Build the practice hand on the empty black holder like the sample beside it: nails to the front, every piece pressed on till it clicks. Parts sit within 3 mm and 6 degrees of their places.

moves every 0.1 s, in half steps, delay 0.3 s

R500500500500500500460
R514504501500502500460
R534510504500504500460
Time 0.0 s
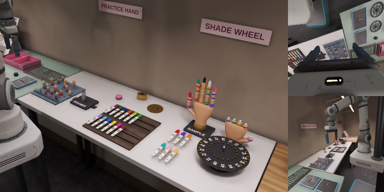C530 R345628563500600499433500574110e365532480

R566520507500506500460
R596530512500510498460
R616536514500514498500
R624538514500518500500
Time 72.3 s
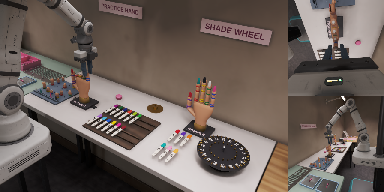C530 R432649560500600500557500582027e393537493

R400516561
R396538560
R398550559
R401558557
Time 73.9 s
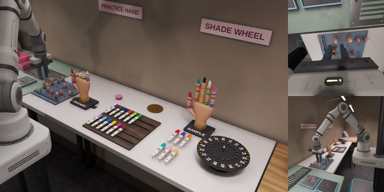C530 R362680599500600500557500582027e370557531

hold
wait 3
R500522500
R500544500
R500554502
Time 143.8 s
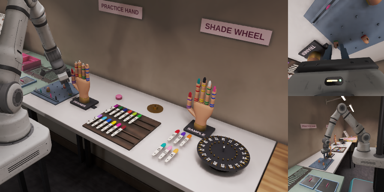C530 R403691582525596510461500592027e384555528

hold
R500496500
R500466500
R500430500
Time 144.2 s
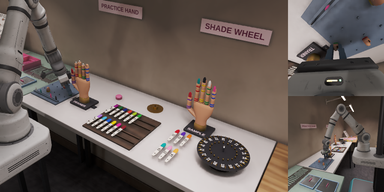C530 R403692582525596511461500592016e384555529

R500396498
R500378498500496500500
R502368499500474500500
R507368497500448500500
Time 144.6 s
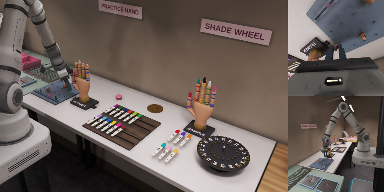C530 R403679582525596511461500592016e383548520

R512382493498430500500
R515400489499420498500
R517414488500418498500
R520420484500418500500
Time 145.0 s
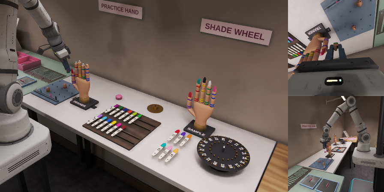C530 R404651581520596519433500574016e382537498

R522424483498416500500
R527430480499414498500
R533432475499414498500
R543432467498410500500
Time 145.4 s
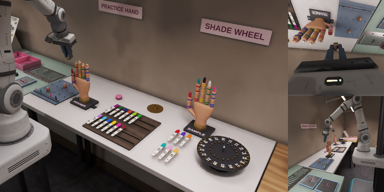C530 R408634578506596527402499522016e382533483

R551438458498408500500
R560468452500410500500
R565504447500416500500
R550538462499434498500
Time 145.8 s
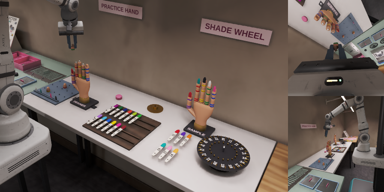C530 R417619571488596525409500458016e384532478

R525554481499454498500
R506542493499476498500
R500518498500492500500
hold
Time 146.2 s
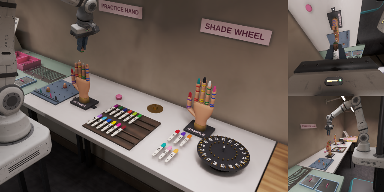C530 R427624563478596516440500420016e390534483

hold
hold
hold
hold
R501520502
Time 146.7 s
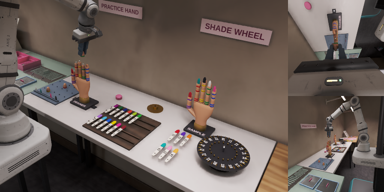C530 R427627563477596516443500418016e391534484

R501540502
R501544502
R500534502
R498524500
R498518500
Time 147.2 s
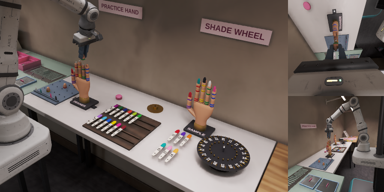C530 R428633563477596515443499418016e393535487

R500514500
R500516500
hold
hold
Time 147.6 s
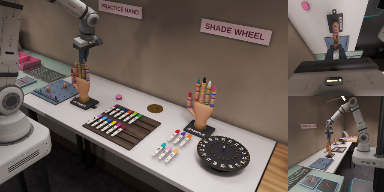C530 R427636563477596516443500418016e393536488

R500518500
R500524500
R500528502
R500528502
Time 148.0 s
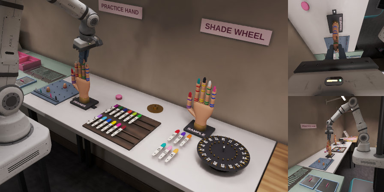C530 R428637563477596516443500418016e394536488

R500530502
hold
R500518502
R500508500
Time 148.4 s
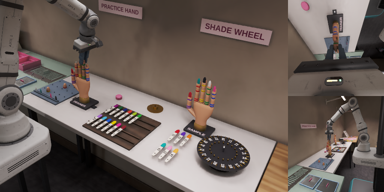C530 R428638563477596517443501418016e394536489

R500506500
R500504500
hold
hold
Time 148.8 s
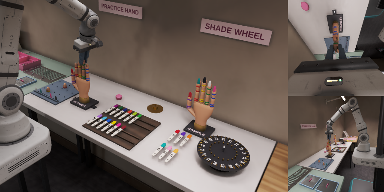C530 R428638563477596516443500418016e394536488

R500504500500500500511
hold
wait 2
R500488500
R500466500
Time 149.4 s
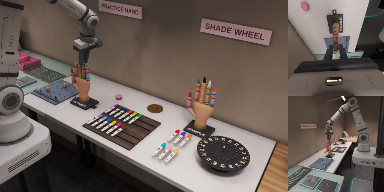C530 R428639563477596516443500418027e394536488

R491448504499504498500
R475438511499512498500
R451462524497524497500
R428510537495534495500
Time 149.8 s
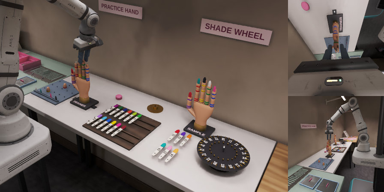C530 R428634564477596516443500418027e392535486

R414552544493542494500
R410572543491550494500
R415582540491556494500
R419586539491560494500
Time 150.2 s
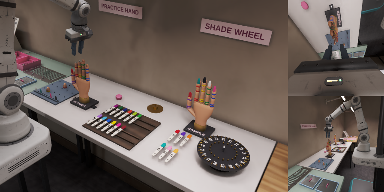C530 R415631569484597517428500431027e386534485

R422590537489560495500
R422592535488560499500
R424594536488560499500
R426594534490558500500
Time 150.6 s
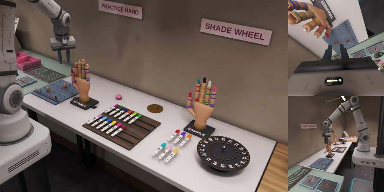C530 R397648578496599513406501466027e383537498

R429592533491550502500
R434590530491542502500
R445578526493532503500
R461558518497520503500
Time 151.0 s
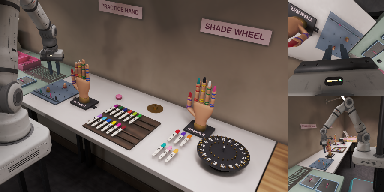C530 R381669585501600504400501508027e378547518

R479534510500510502500
R491514502
hold
hold
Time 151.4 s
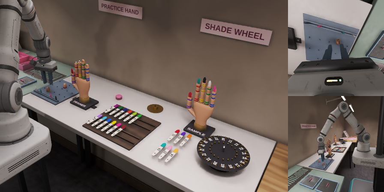C530 R371684589500600500404500528027e373555529

hold
hold
hold
hold
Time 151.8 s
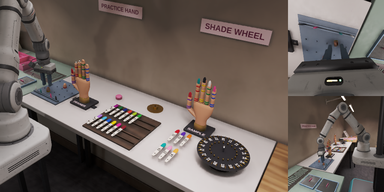C530 R370685590500600500404500529027e373555529

R500516500
R500532500
R502538500
R502534500
R500526500
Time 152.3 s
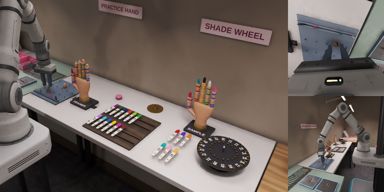C530 R370688590500600500404500529027e373557531

R498516500500500500473
hold
hold
hold
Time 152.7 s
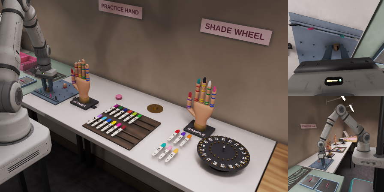C530 R370694590500600500404500529025e373560535

R502496500
R502478499500498500500
R509456496500494500500
R528430486500482500500
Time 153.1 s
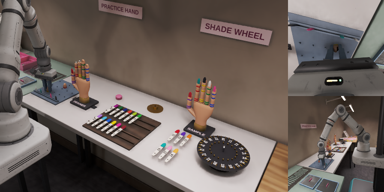C530 R370694590500600500404500529016e373560535

R551410477500468500500
R564400472500458500500
R569398467498448500500
R574400466499442498500
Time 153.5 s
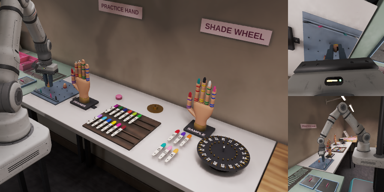C530 R376680587500600500401500516016e377552525

R576402464499438498500
R578404465498434500500
R578404465498434500500
R580406463500438498500
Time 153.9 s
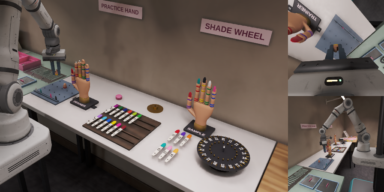C530 R391658580500600500403500474016e382541508

R580408463500442498500
R580414463498448500500
R577422467498458500500
R562448473499472498500
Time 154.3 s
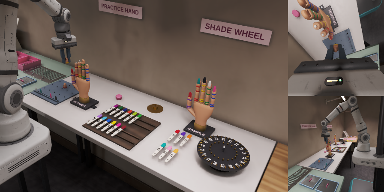C530 R409638572500600501425500434016e385536493

R543474481499484498500
R521492490
R507498497500498500500
R500498500
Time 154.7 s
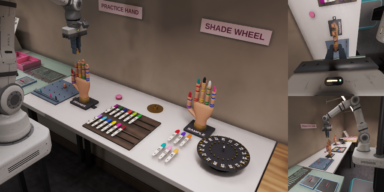C530 R422626567500600500442500418016e387534487

hold
hold
hold
hold
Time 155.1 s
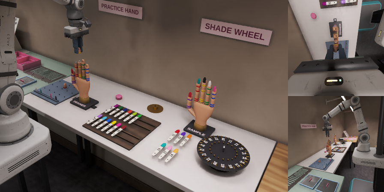C530 R423626566500600500443500418016e387534487

R500522500
R502542500
R502544500
R500536500
R500524500
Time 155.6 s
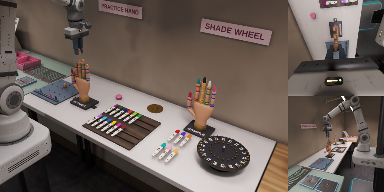C530 R423630566500600500443500418016e387535489

R500518500
R500514500
R500514500
R500514500
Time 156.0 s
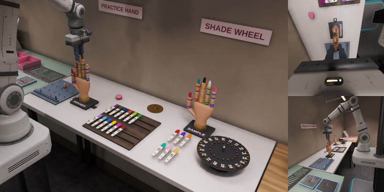C530 R423636567500600500443500418016e389536491

hold
hold
R502516500
R502522500
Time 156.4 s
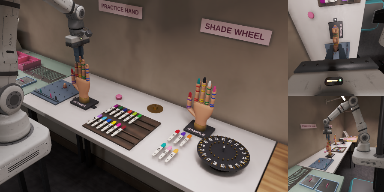C530 R423637566500600500443500418016e389536491

R502526500
R502526500
R502528500
R502526500
R502516500
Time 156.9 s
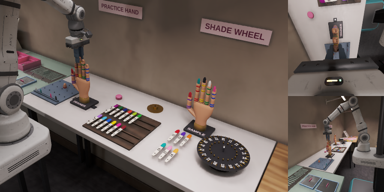C530 R423638566500600501443500418016e389536492

R500506500
R500502500
hold
hold
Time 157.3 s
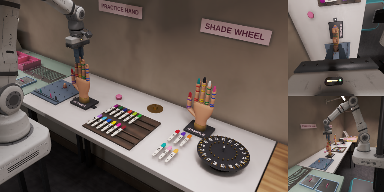C530 R423638566500600500443500418016e389536491

R502502500500500500511
hold
hold
hold
hold
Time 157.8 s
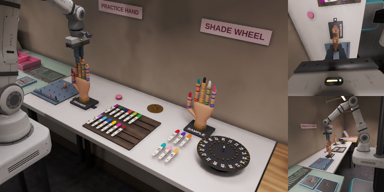C530 R423638566500600500443500418022e389536491

hold
R500486500
R500460500
R495444505500504500500
R484446515500510500500
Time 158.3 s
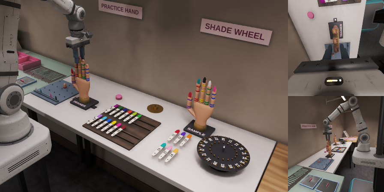C530 R423637567500600500443500418027e389536491

R469478536500522500500
R450526556500538500500
R439566568500556500500
R438588572500570500500
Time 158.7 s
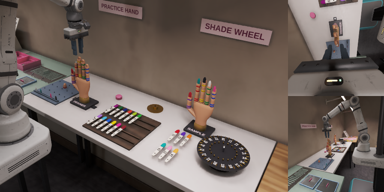C530 R420628570500600500436500423027e387535490

R441596569502578500500
R442600565502582500500
R445604561501584502500
R447606560501582502500
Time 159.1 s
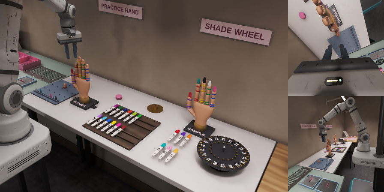C530 R407645585501600499408500462027e387541506

R452608555502576500500
R456610549502566500500
R467600537502550500500
R480578524502532500500
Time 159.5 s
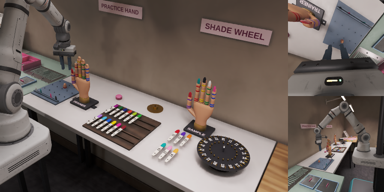C530 R395667597500600499402500521027e385552524

R490548510502518500500
R497520503
hold
hold
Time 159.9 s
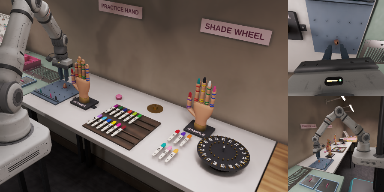C530 R390684603500600500411500546027e384561536

hold
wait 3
R500516498
R500532498
R502540500
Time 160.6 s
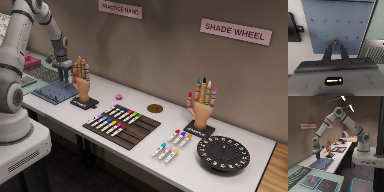C530 R390685603500600500411500547027e384562536

R502536500
R500526500
R498514500500500500473
hold
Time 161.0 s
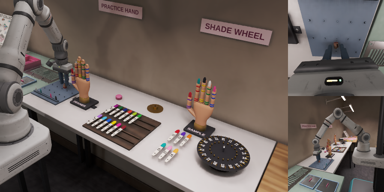C530 R390691603500600500411500547027e384566539

hold
hold
hold
hold
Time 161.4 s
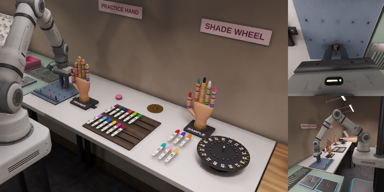C530 R390694603500600500411500547017e384567540

R500496500
R500476500
R503450497500496500500
R515420481500478500500
R529400464500458500500
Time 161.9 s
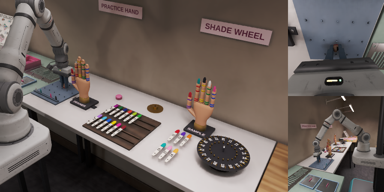C530 R390693603500600500411500547016e384566539

R540392450500440500500
R546394443498426500500
R548396441498414500500
R549396439499408498500
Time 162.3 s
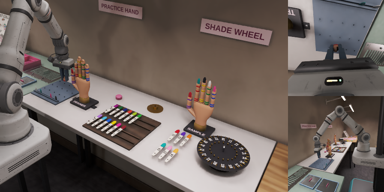C530 R394675598500600500403500526016e386553526

R549396437499410498500
R552398436498414500500
R551404438498424500500
R548412441498436500500
